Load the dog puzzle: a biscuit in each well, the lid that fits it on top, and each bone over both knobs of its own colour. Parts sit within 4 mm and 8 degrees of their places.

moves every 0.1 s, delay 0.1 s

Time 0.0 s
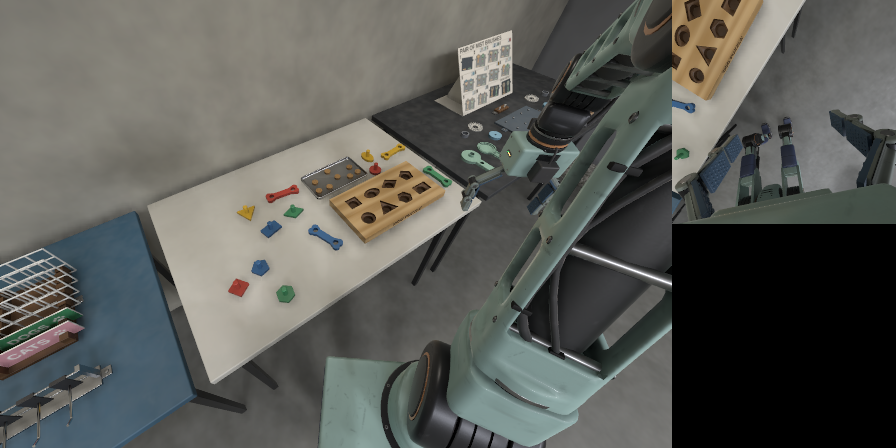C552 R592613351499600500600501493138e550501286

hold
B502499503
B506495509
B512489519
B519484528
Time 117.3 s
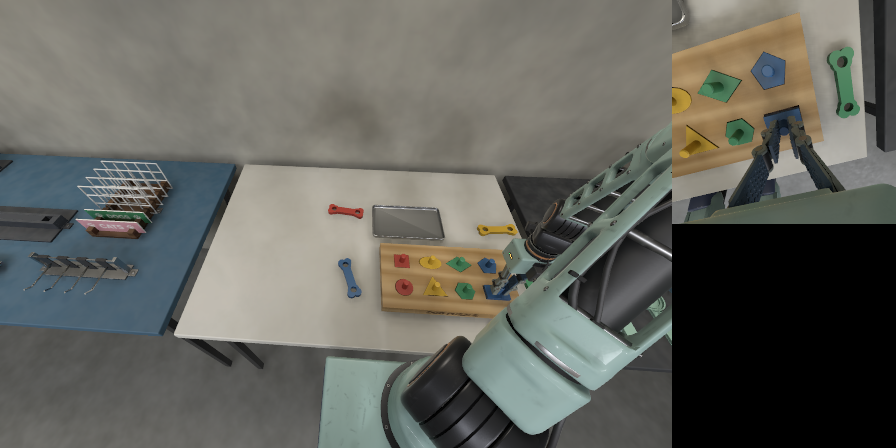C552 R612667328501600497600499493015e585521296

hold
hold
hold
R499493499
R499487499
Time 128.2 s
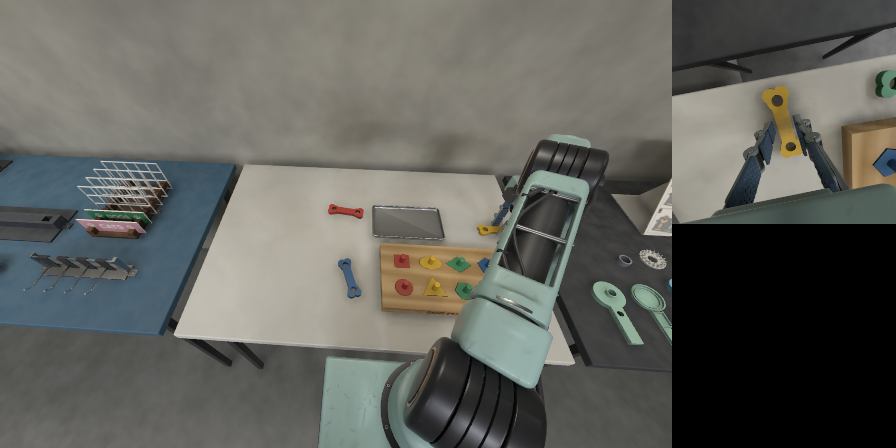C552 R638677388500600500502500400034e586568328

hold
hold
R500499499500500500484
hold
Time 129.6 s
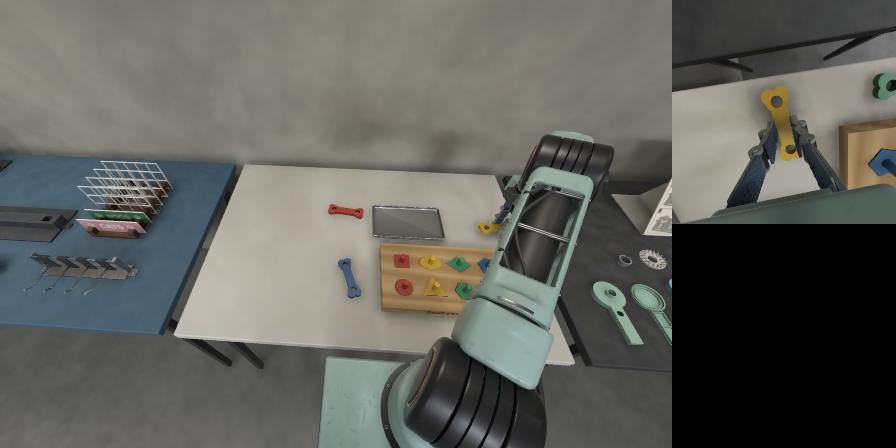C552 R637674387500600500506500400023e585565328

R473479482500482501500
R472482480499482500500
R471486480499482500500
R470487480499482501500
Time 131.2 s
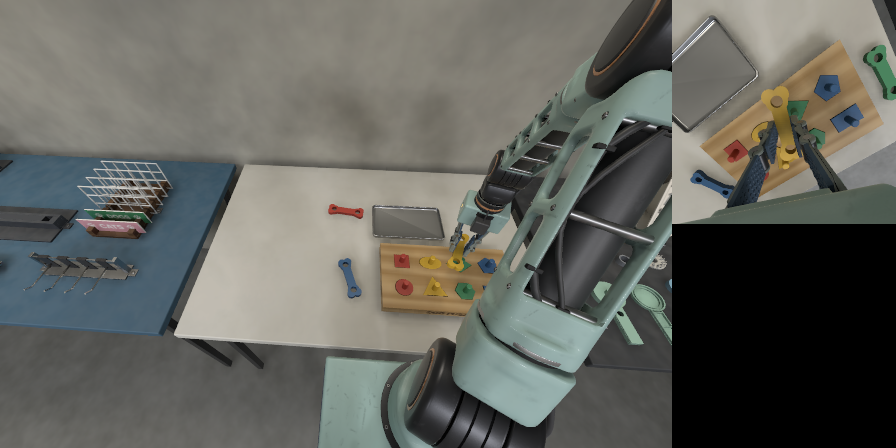C552 R585655352501600500592499461023e564515304

R470502478499482501500
R471505480499482501500
R478509486500486500500
R487511492500490500500
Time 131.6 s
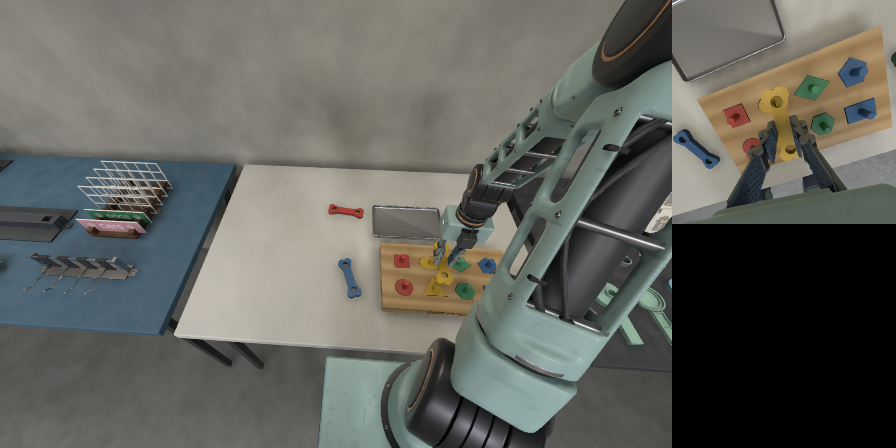C552 R572657342500600500599500488023e560511301

R495508496
hold
R500500500
hold
R500501500
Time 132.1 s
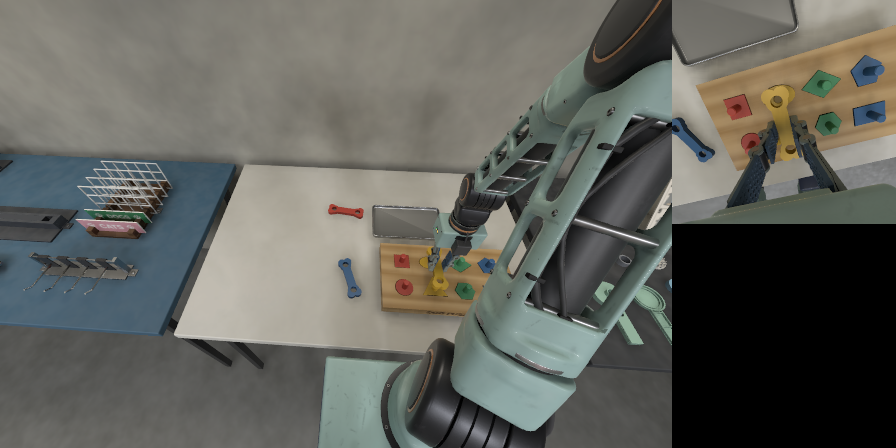C552 R570659341500600500600500493023e560511302

R501505500500499500500
R501510499
R501514499
R500516500
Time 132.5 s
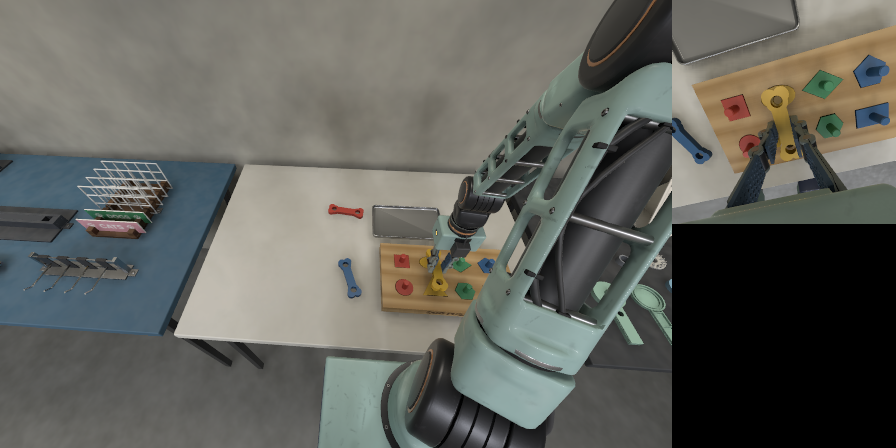C552 R570662341500600500600500494023e561513303

R500517500
R500516500
R500510500
hold
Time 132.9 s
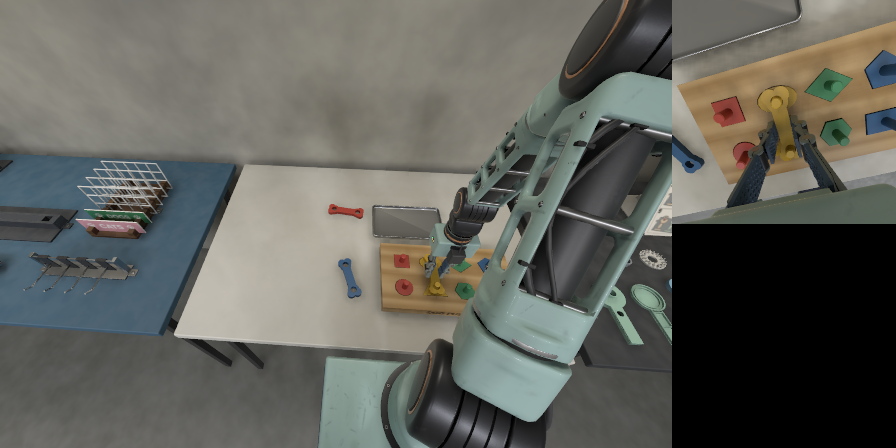C552 R570669341500600500600500494023e562518309

hold
hold
hold
R500500500500500500511
hold
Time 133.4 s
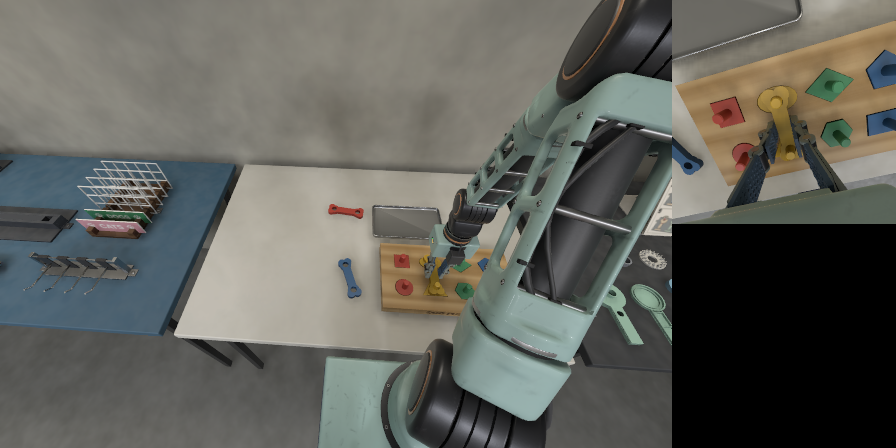C552 R570669341500600500600500494024e562518309

hold
hold
hold
hold
R500490500
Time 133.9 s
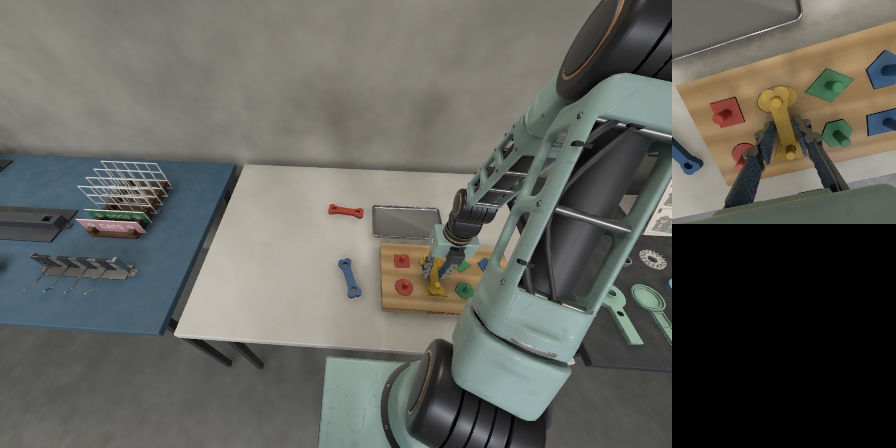C552 R570669341500600500600500494034e562518309

R499479501500499500500
R491474509500493500500
R483475519500486500512
R476481527500483500500e493496497
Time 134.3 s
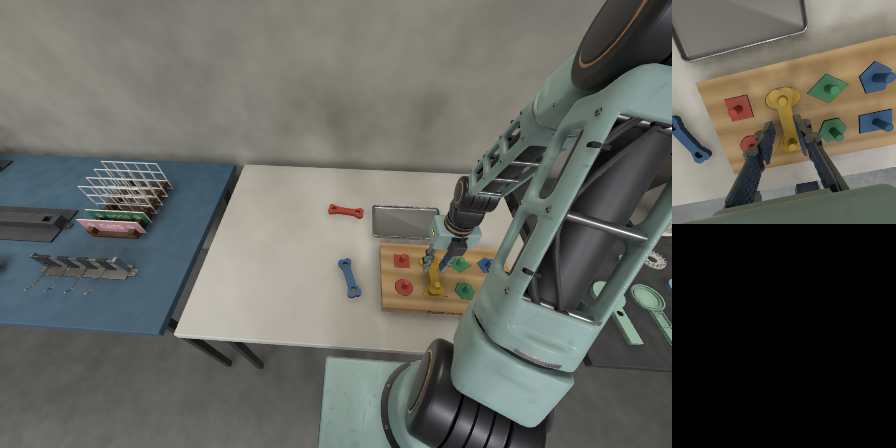C552 R568661344500600500600500501034e560514305

R473488530499482500500
R471492532499482500500
R469495533500481501500
R470497532501481501500
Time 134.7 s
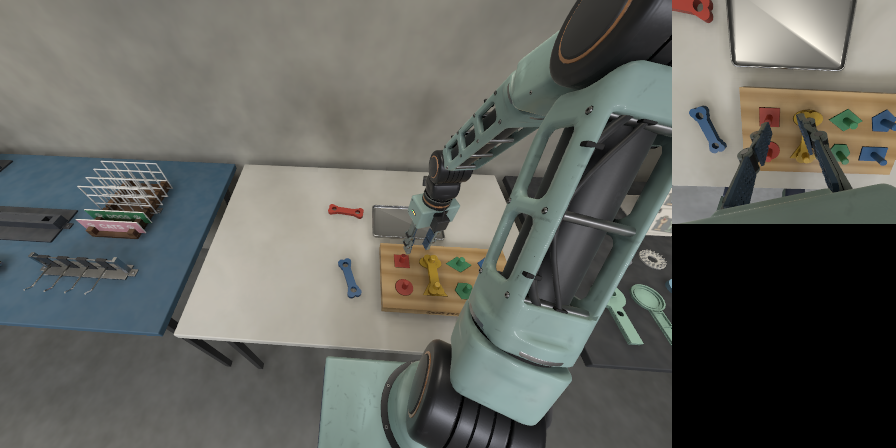C552 R554655359500600499595500531046e556514307

R471498532501482500500
R469498533500482500500
R469500533500481500500
R471501533501482500500
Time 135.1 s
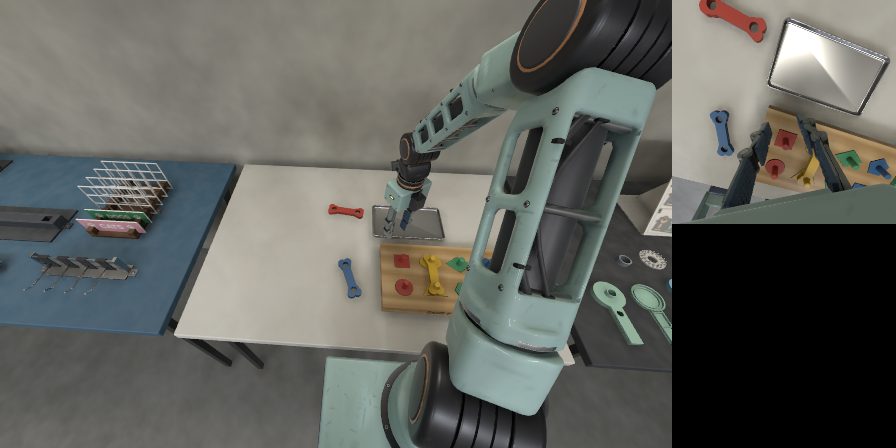C552 R541654373500600499583500556046e553520315

R471502532501482500500
R469503533500481500500
R471504532500482500500
R470505532501482501500
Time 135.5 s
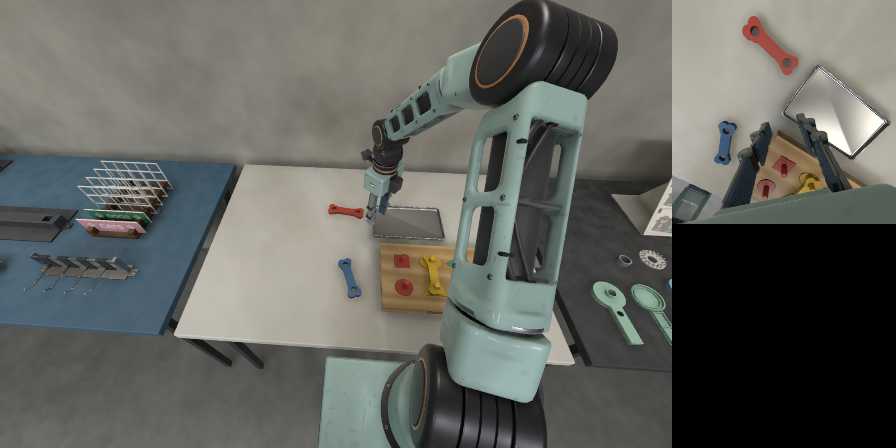C552 R528655387501600499564500577046e549528324

R471507532501482501500
R470510532501482500500
R472513531501482500500
R473516529501482500500
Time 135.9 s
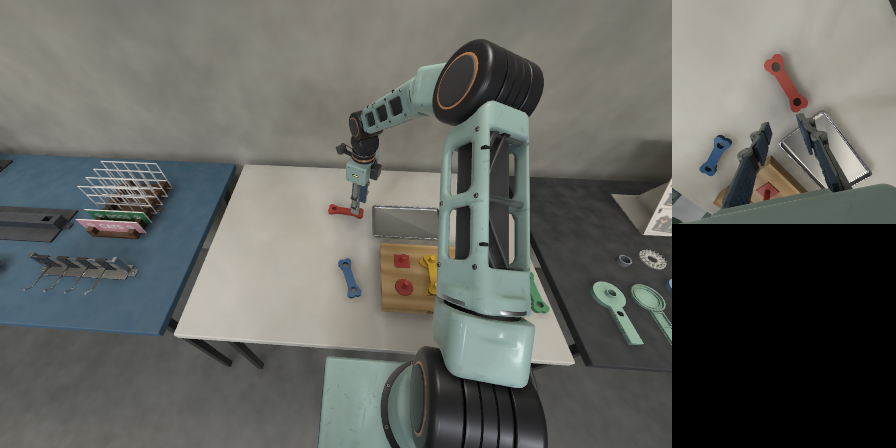C552 R517659399500600499544501590046e545537331

R476520526501483500500
R482521518501486500500
R491519510501490500500
R497510504501495501500
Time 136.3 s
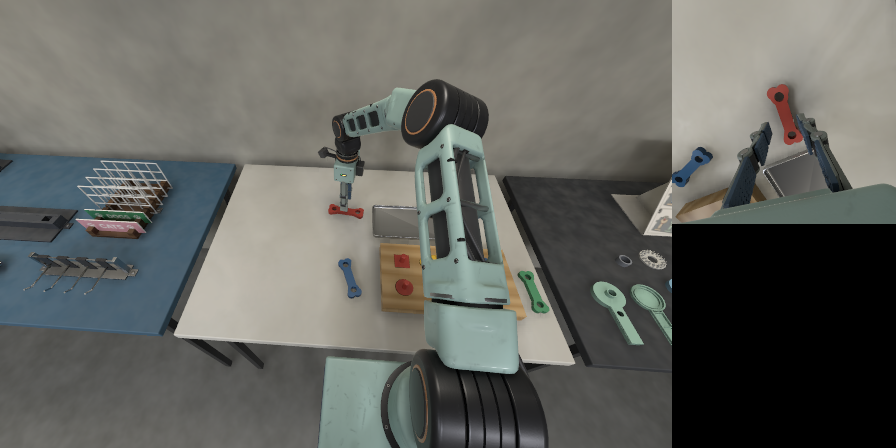C552 R509667408501600499522501597046e539552339

R499504501
R500500500501500500500
hold
R501501500500500500488
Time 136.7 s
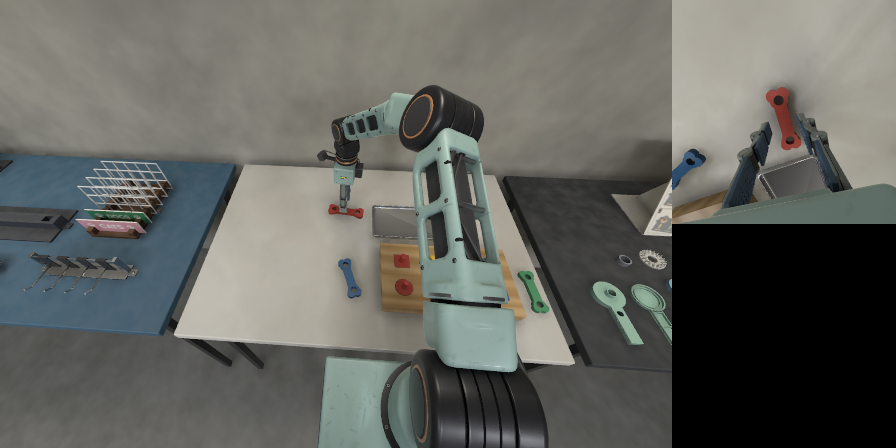C552 R508669409500600500519500598046e539554340

R503511500
R504521500
R503522499
R501516500
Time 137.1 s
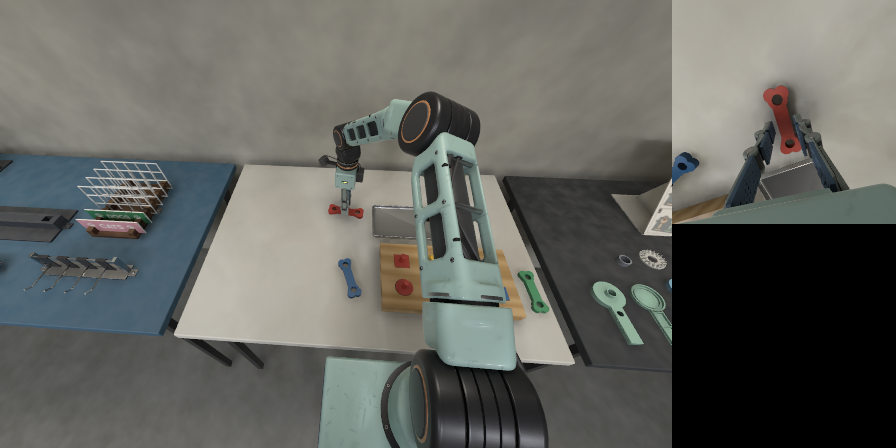C552 R509676409500600500519500598034e539558341

R500508500
hold
hold
R500500500500500500484
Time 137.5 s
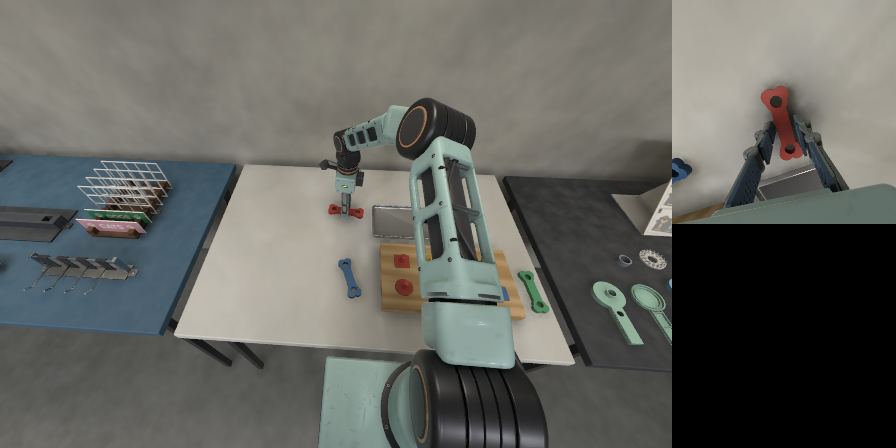C552 R509678409500600500519500598034e539559342

R500500500
hold
hold
hold
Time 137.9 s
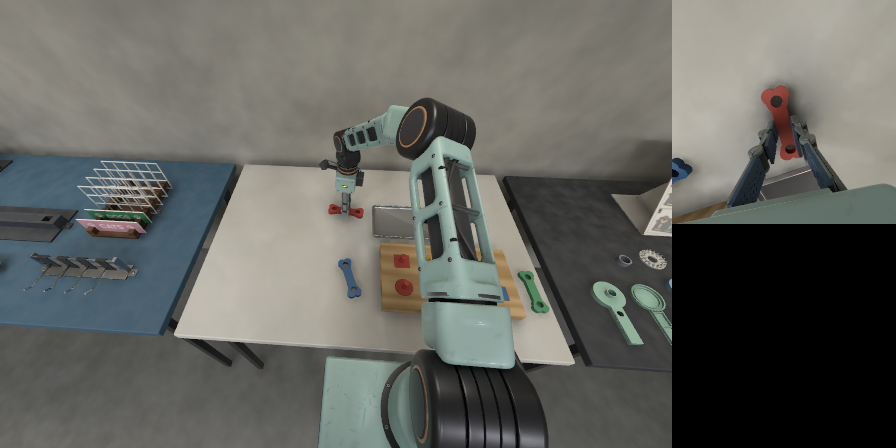C552 R509678409500600500519500598023e539560342

hold
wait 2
R501491499500503500500
R503483496500506500500
R508477487500512500500
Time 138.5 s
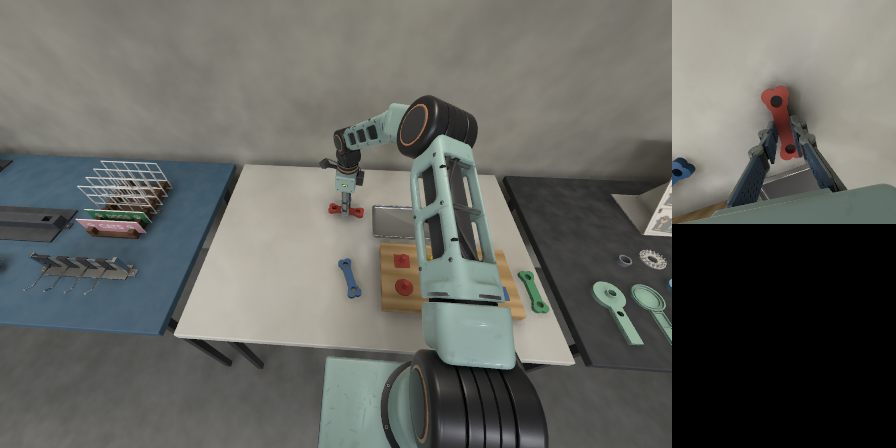C552 R510675408500600500522500598023e539558341

R514477477500517500500
R518479471500519500500
R519482469499519500500
R520485468499520500500
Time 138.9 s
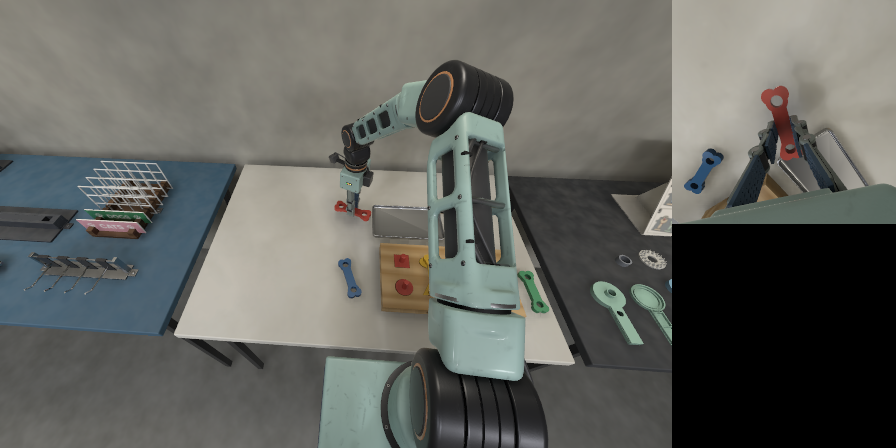C552 R517665397500600501548499588023e543540333

R520486468499520500500
R520488467499520500500
R519489467499519500500
R520490467499519500500e508477479
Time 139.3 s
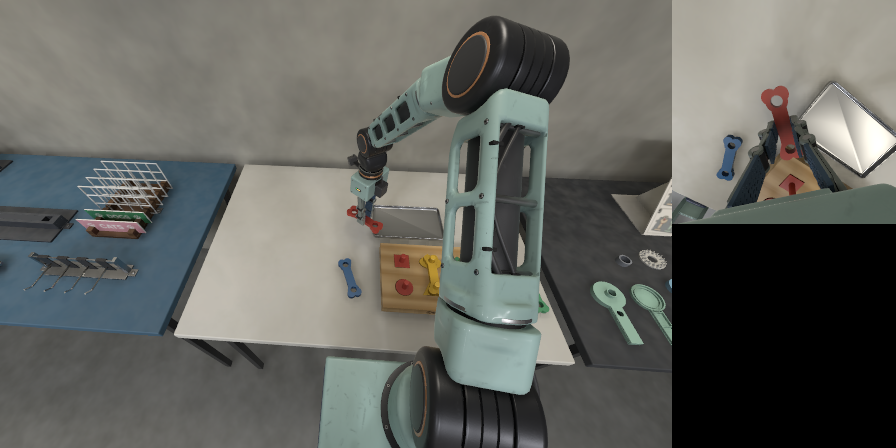C552 R525660383500600501572500570023e545528324

R520490466499520500500
R521492466499520500500
R520493467499519500500
R521494466499519500500
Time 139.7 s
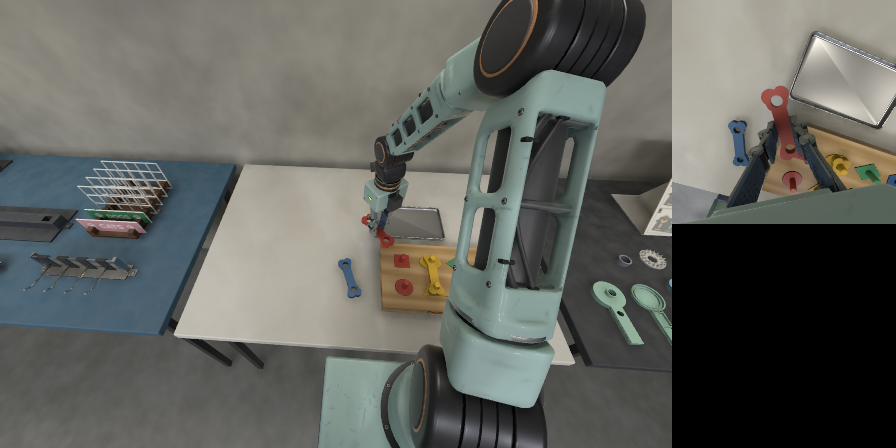C552 R533657370500600500587500549023e547520317

R520494466500519500500
R520496467500519500500
R521498466499520500500
R521502466499520500500
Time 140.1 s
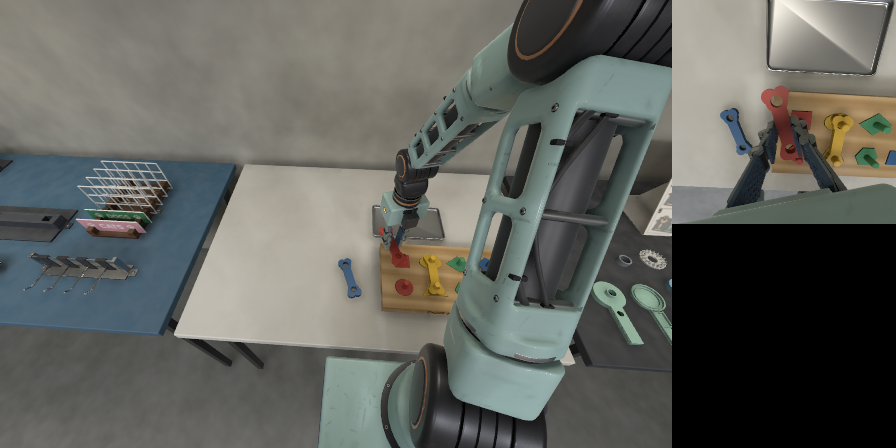C552 R542655355500600501598500522023e548513308

R519505468499519500500
R513509477499515500500
R508511486499510499500
R504508494500505499500
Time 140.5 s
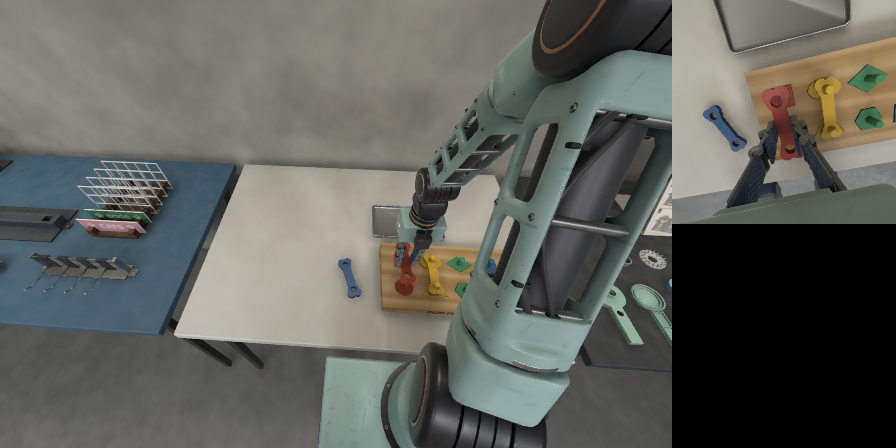C552 R549658343500600500600500495023e549510304

hold
R500500500500500500500
hold
hold
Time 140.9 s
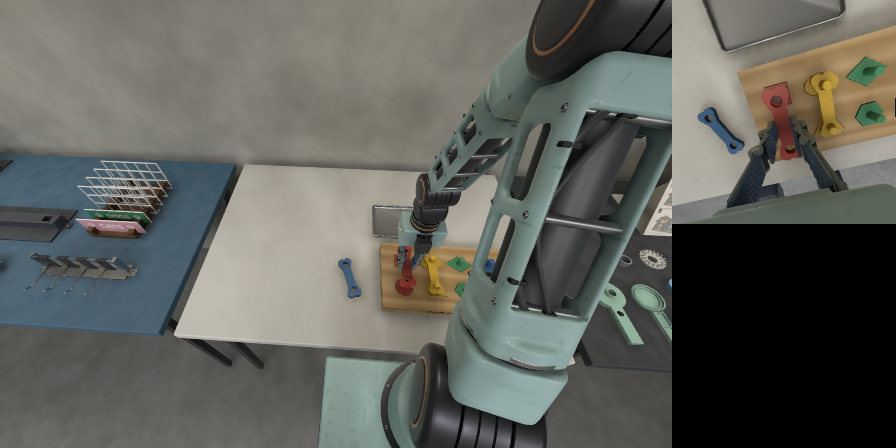C552 R549659343500600500600500494023e549510304

R501504500
R501510500
R500515500
R500517500
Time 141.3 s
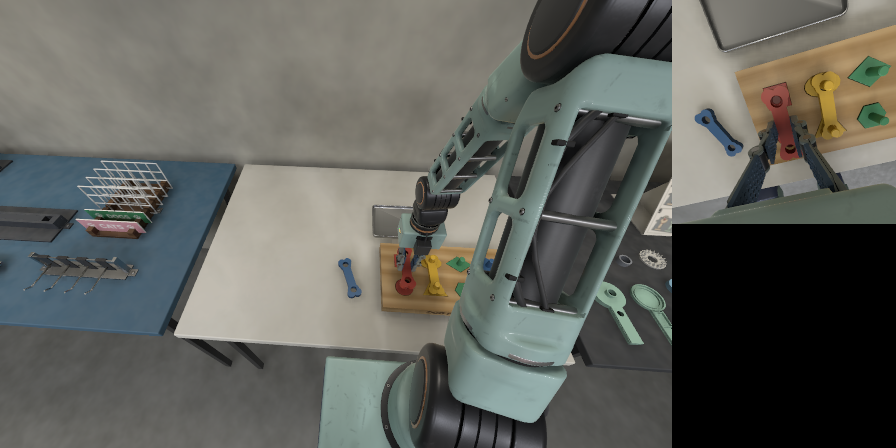C552 R549663343500600500600500493023e549513307

R500517500
R500516500
R500510500
hold
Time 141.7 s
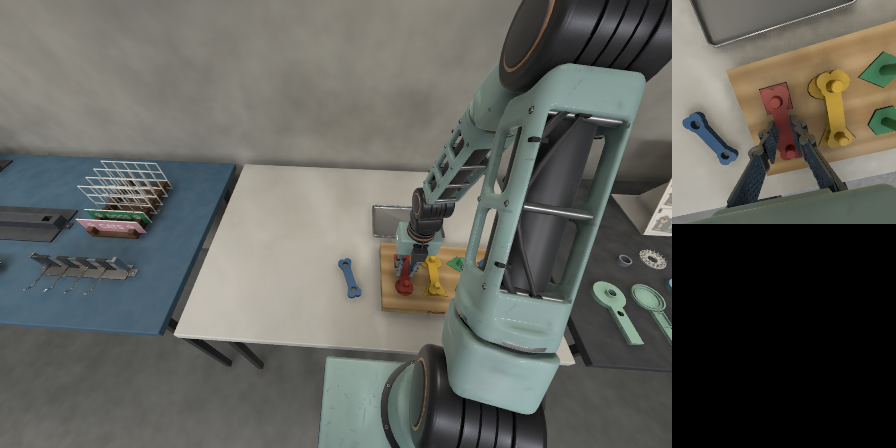C552 R549669342500600500600500494023e549517313

hold
R500500500500500500511
hold
hold
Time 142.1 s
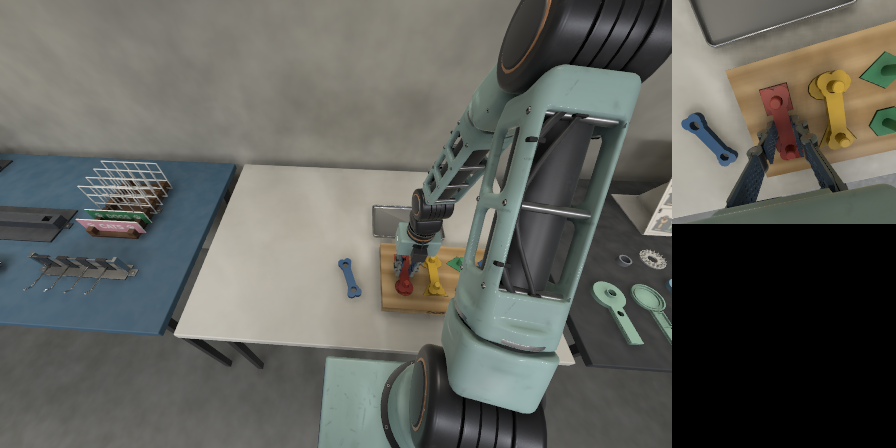C552 R549669343500600500600500494031e549517313

hold
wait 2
R500491500
R497481500
R485476500500497500500
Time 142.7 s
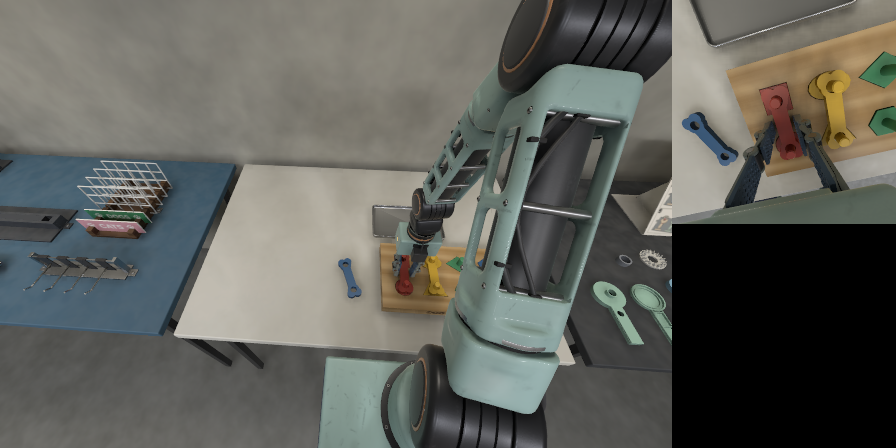C552 R549668342500600500600500494034e549516311

R471477500500493500512
R459485500500491500500
R452493501500490500500
R450500501499489500500
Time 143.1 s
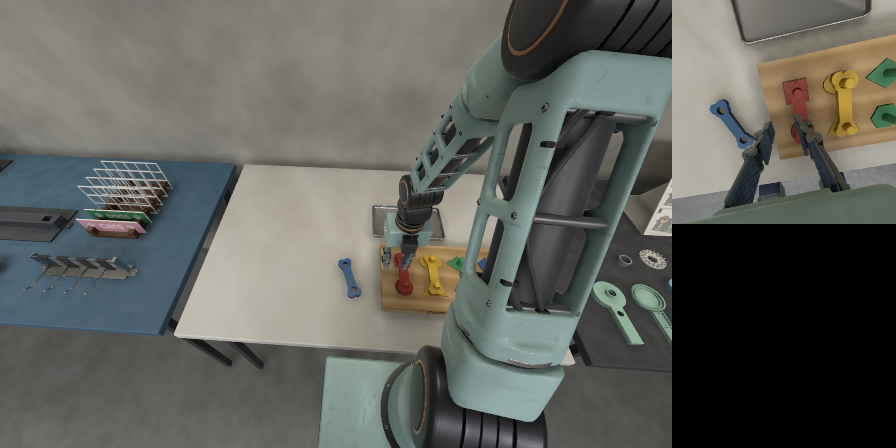C552 R536659343500600500600500504046e540510305

R451505501500489500500
R454513501500490501500
R459519501500491501500
R473521501500493501500
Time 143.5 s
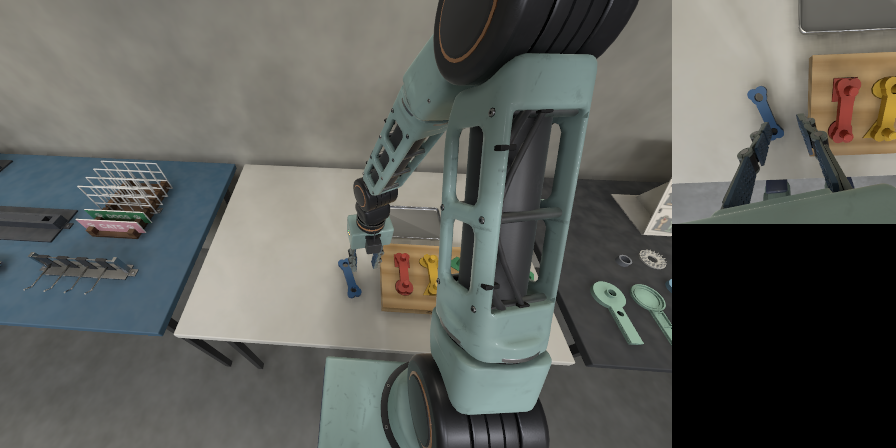C552 R515662343501600500598500519046e528514310

R487518499500495501500
R496511500500497501500
hold
R500500500
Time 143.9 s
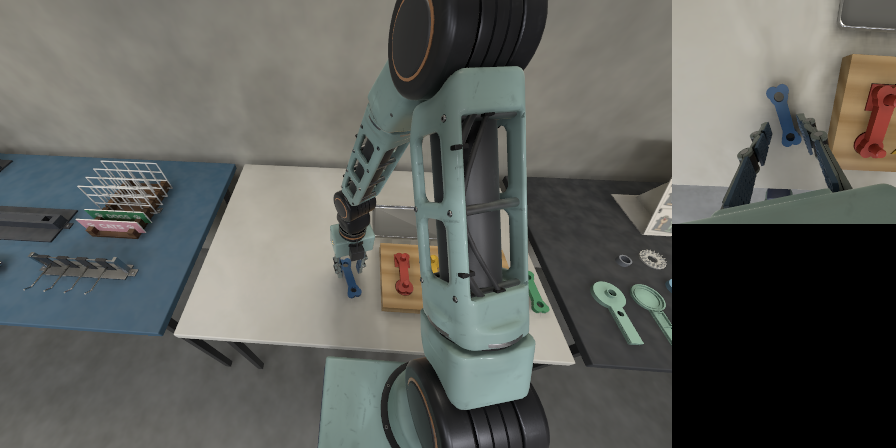C552 R510669343500600499597500526046e525517314

hold
R500502500500500500488
R501512500
R502522500
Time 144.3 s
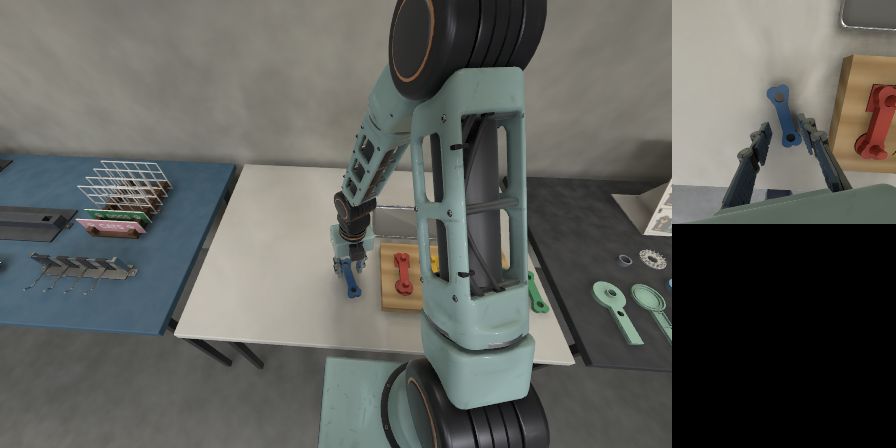C552 R509669343500600500597500526045e525518314

R502522500
R501516500
R500508500
R500502500
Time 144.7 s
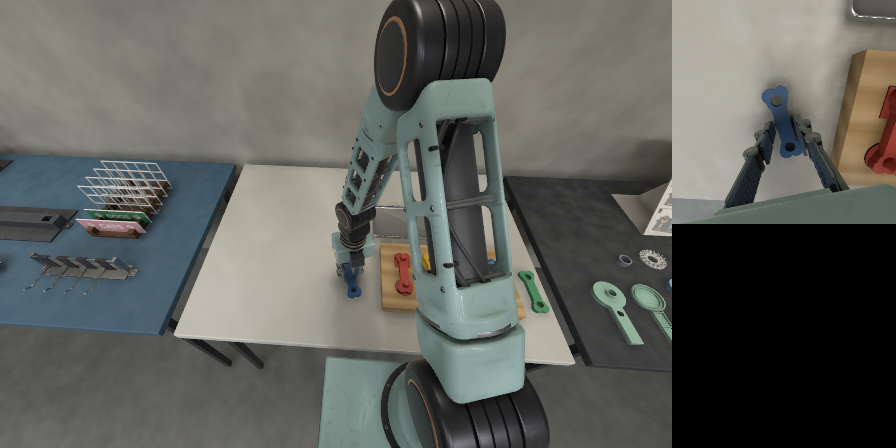C552 R510677343500600499597500526034e522524320

hold
R500500500500500500484
hold
hold
